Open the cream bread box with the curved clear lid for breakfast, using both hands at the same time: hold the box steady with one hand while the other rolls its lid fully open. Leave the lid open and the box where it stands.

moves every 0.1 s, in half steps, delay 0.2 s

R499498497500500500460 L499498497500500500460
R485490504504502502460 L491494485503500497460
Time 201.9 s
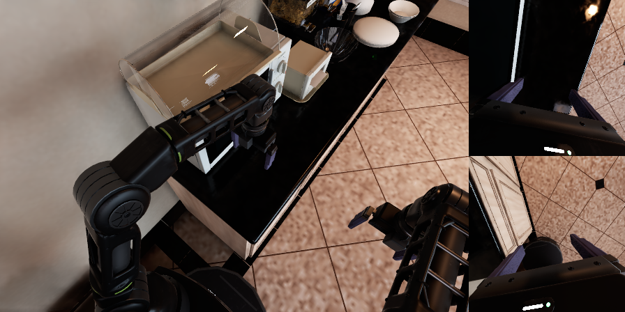C562 R587668276500600500577500436110e531593212 L510668339500600500577500436110e450593280

R465478515510504507460 L480486467508500492460
R439462524519508512500 L462472448513500490500
R418454532523510517460 L450462434516500488460
R407450533526510520460 L441456430518502484460
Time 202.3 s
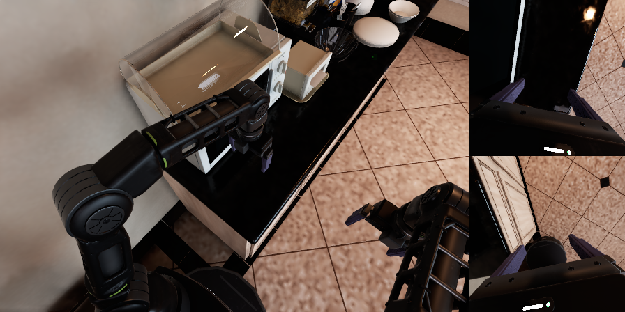C562 R582665279497600505575506435099e531592210 L507666335504600504577500436099e444591277

R404452534528510521460 L436452437518502484460
R403454532529512519460 L431446448517500486460
R401456531527512518460 L428442455517500486460
R400456528526510520460 L424438464517500486460
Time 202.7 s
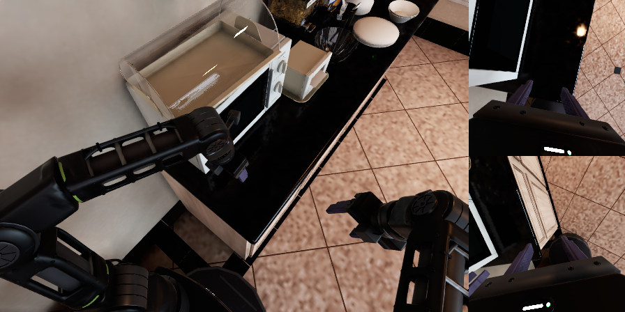C562 R561654286484595526567530432063e529587198 L494656321516597519576500435063e415588266

R402458529528510521460 L421434476517500486460
R402460529528512521460 L421432487517500486460e416548442
R400462528526512520500 L418430497517500486500e439540421
R400464528527512518500 L421428507517500486500e458534412
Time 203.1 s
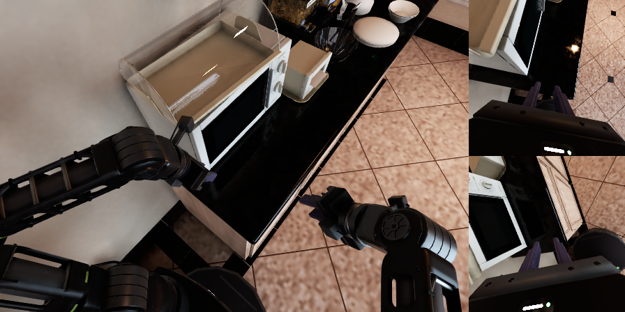C562 R539645293473585546555553435027e529586184 L478642314528591532576500435027e388598257

R400464533529510519500 L421430516517500486500e475530413
R403464536528510521500 L423430525517500486500e485524424
R405468537528512521500 L426432535519500486500e484526452
R405470543529512519500 L428436545519500486500
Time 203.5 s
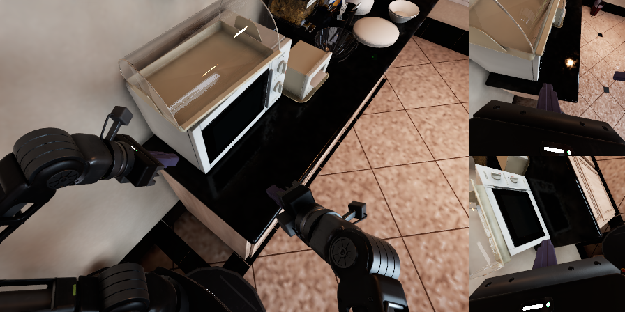C562 R517637300467569564541572444000e531587173 L460627316538581544576499435000e377606238

R407472549529510519500 L428438554517500486500
R423478547523510517500 L442450553511500490500
R446484540519508512500 L458468545
R461488535516506509500 L471478537502498501500e516478507
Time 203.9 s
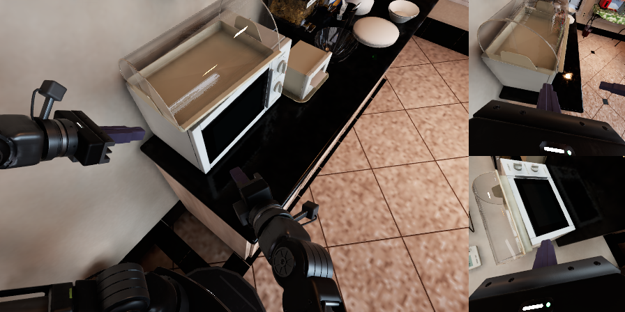C562 R496631310464549579524587457000e530587172 L444613327547570554576500435000e373612232

R461490533516506509500 L473478536e520476504
R466490533514504508500 L475482537
R474494534510504507500 L479488539
R475492537508504508500 L482490540
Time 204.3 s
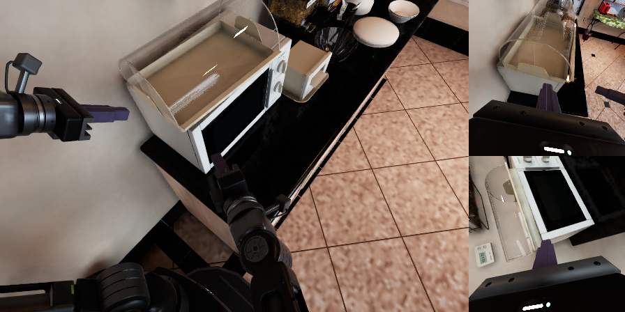C562 R486629318465537586516593467000e526585178 L436608336547570554576500435000e375609235

R478494534507502505500 L487494536
R485496529 L491498531
R494496519 L495498522
R499496508
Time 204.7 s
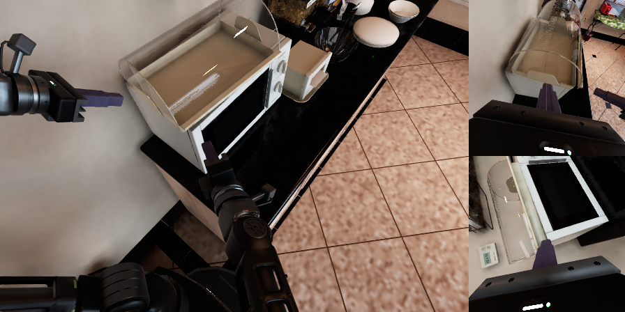C562 R480628326465531588512595471000e522584186 L432607344547570554576500435000e377606240

hold
hold
hold
hold
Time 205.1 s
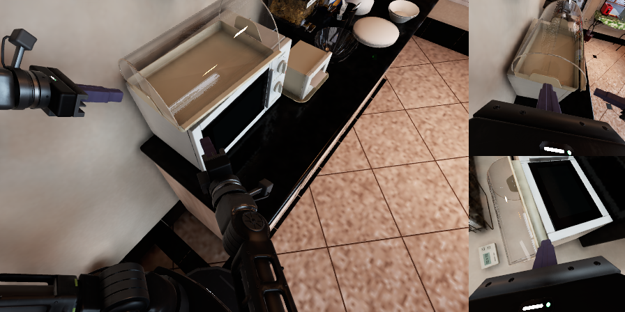C562 R480628328465531589512595471000e521584188 L432607346547570555576500435000e378605242

hold
R504496495
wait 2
R501500498 L502498496
hold
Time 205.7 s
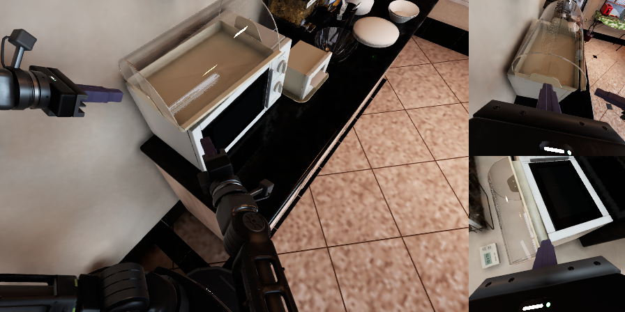C562 R480628328465531589511595471000e521584188 L432607346547569555576500435000e378605242

R500498500 L504498500
R499498508 L511502509497502503500
R496498520 L517506521492504508500
R493498530 L523512527490504509500
R492500534 L525518528489504510500
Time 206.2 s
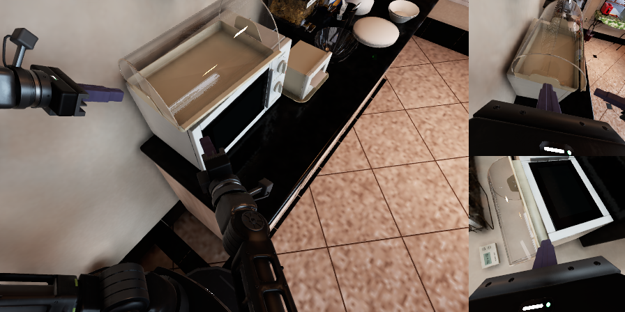C562 R479628329465531589512595471000e521584189 L433607347546570554576500435000e379604243

R492500534e477502533 L522524525489504510500
R490502533 L517526516492504509500
R489504526 L511522509
R493504521 L507518505
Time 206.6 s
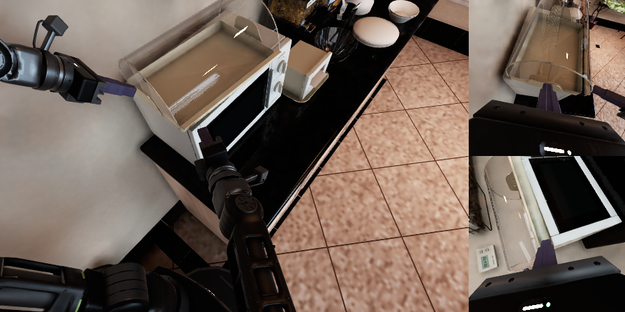C562 R478628337465531588512595471000e517585196 L437611354542578546573500432000e386598252

R495502515 L506516501500500500500
R497502512 L505516502
R498502510 L507514503
R499502508 L507518503
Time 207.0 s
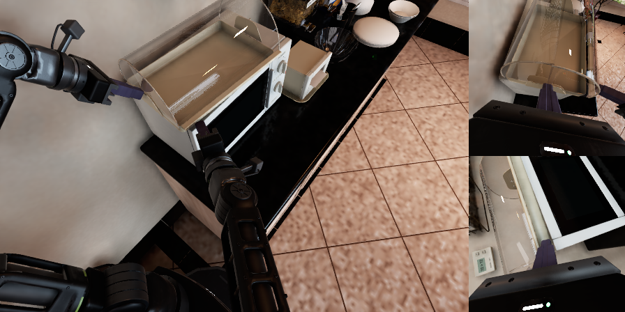C562 R475629342465531589512595471000e514585201 L439616356541580544573500431000e388598253

hold
R502500501499500502500
hold
hold
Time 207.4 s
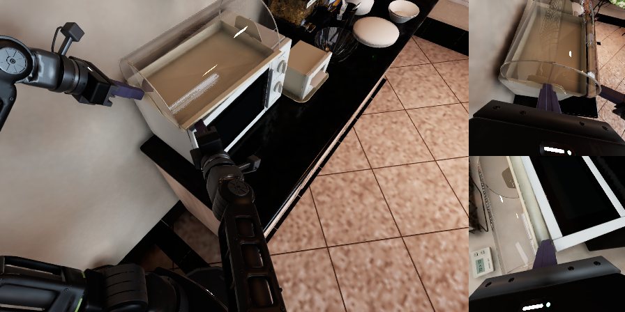C562 R474630343465531589512595471000e513586204 L439616356542579545573500431000e387598253

hold
hold
R505500502
R507502505
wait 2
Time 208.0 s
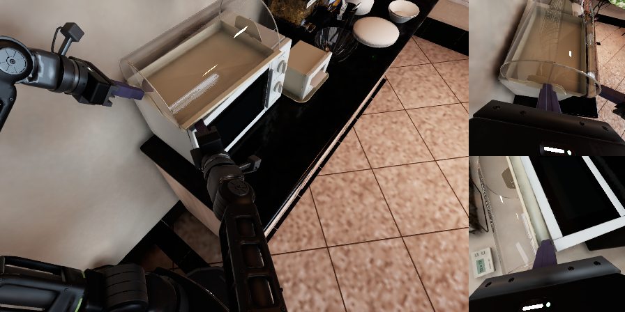C562 R475630344465531589511595471000e513586203 L439616356543578545573500431000e387598253

hold
R504490502
R504478502502500501500
R504468502506500501500
R499456502510500502500 L507518503
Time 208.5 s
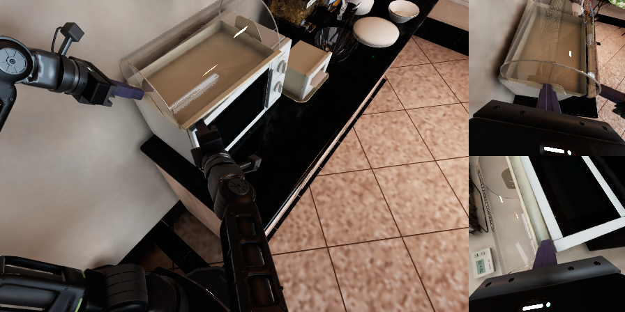C562 R475629344465531588511595471000e513586204 L439616356543578545573500431000e387598253

R497450503509500504500
R495438507513500506500
R490432513515500506500
R485426520516500507500
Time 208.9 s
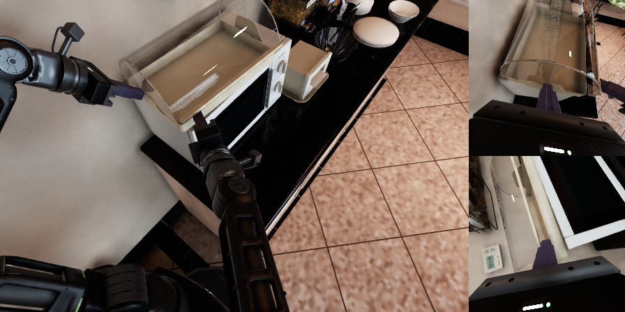C562 R474621344465525590510597476000e514586202 L439616356543578545573500431000e387598253

R477428527518500508500
R470436535518500508500
R463444540516500507500
R459452543517500505500
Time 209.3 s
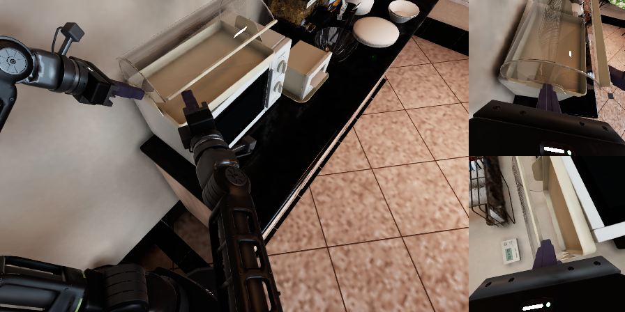C562 R470605348464513592505599488000e510586203 L439616356543578545573500431000e387598253

R459462543517500505500
R463472540515500506500
R470482535511500505500
R476490529509500504500
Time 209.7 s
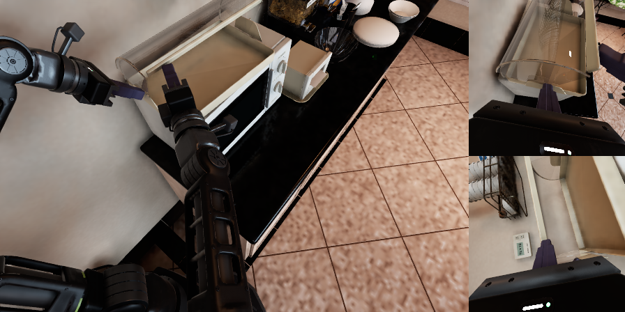C562 R460595357464499593500600501000e499589211 L439616356543578545573500431000e387598253

R481494522
R486498516504500502500
hold
R498500504
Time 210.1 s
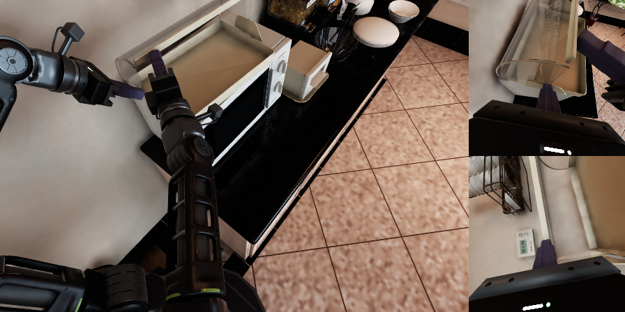C562 R454592364464492593497600507000e492593217 L439616356543578545573500431000e387598253

R498500504
hold
R499500502 L506516501
R505498489 L503508497497500501500
R511498470500500500540 L500496491500500500540
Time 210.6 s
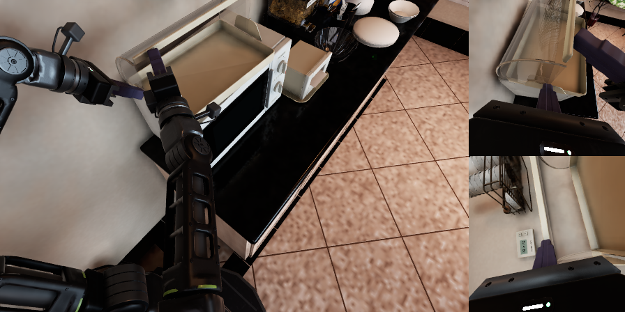C562 R453592364464491593497600508000e491594218 L439616356542578545573500432000e387598253

R522498449500500500540 L490482483503500497540
R529496434499500502540 L486466472507498494540
R528498425500500500540 L482462466507498494540
R529500423500500500540 L479466463508498492540
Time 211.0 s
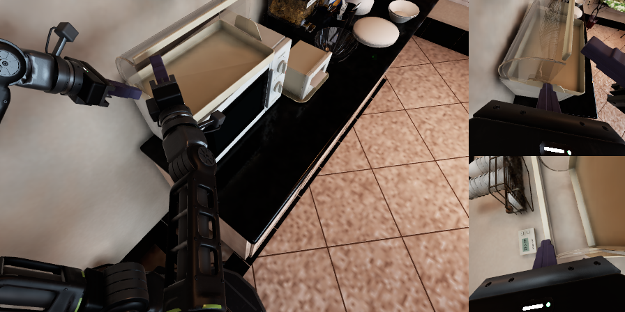C562 R456591357464491593497600509000e493591212 L438613354544577547573500432000e385599251

R529502423498500499540 L477470462510498493540
R531504424498500499540 L476474459510498493540e469528467
R531504424500500500540 L477478457508498492540e471530467
R529504428500500500540 L479480458508498492540
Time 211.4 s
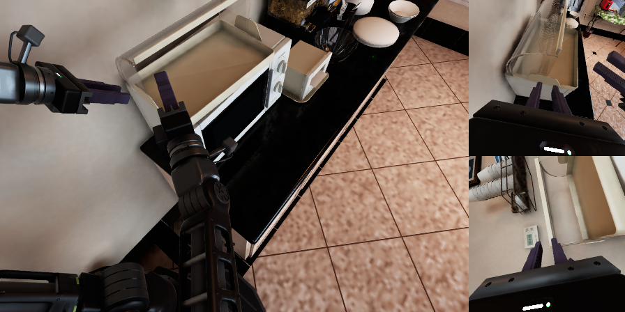C562 R463591340464491593497600508028e499585196 L433606346547571553574501433029e380603244

R526504435500500500540 L481482463508498492540e488520458
R522504444498500499540 L485486469507498494540e499510458
R518504460498500499540 L489492475503498497540e500506470
R512504473500500500540 L494494484501500498540
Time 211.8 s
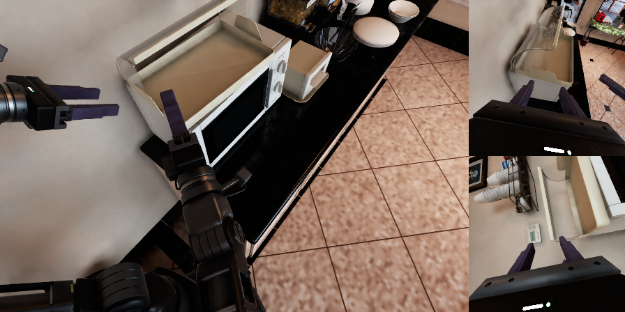C562 R469592326464491593497600509064e510583183 L428602338550565558576500435065e375609235

R506502487500500500532 L499496493501500498500
hold
hold
R503500499
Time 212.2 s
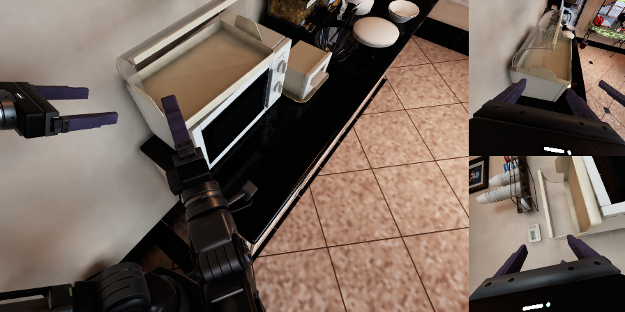C562 R470593321464491593497600508100e517583177 L426601335550563559576500435101e375610231

hold
hold
hold
hold
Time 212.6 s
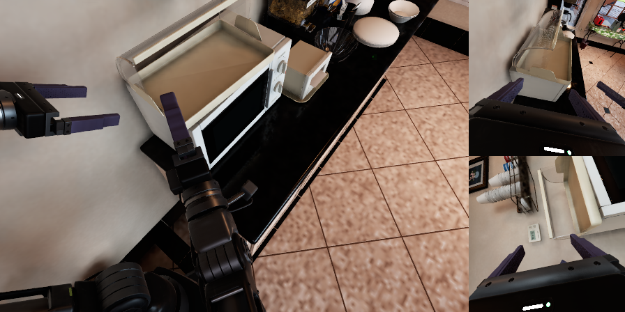C562 R470593321464491593497600508110e517583177 L426601335550563559576500435110e375610231

hold
hold
hold
hold
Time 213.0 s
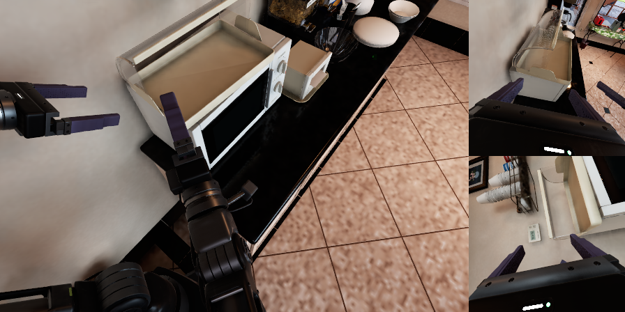C562 R470593321464491593497600508110e517583177 L426601335550563559576500435110e375610231

done
